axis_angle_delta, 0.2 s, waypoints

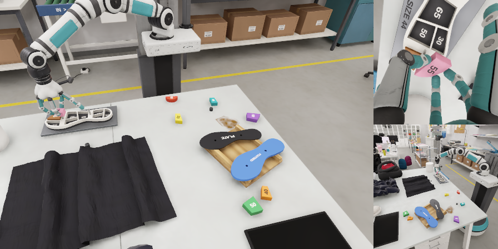R 474 -573 114, -1 1 -100, 88 -47 -1, 32, tips 0 -26 147, 104 -34 137, 14 19 147, -13 18 146, -104 -34 136. Base. Camera 1434 -246 765, -72 22 -66, 27 96 2

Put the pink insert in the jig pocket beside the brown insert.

position: -0.1 -3.3 0.1; rotation: -0.09 -0.11 0.99 3.5; gripper: 1.7; thumb: 0.0 0.3 -0.1; index: 0.0 0.0 0.0; middle: -0.1 -0.3 -0.1; ring: 0.1 -0.1 -0.1; little: 0.0 0.0 0.0
base: 0.0 0.0 0.0
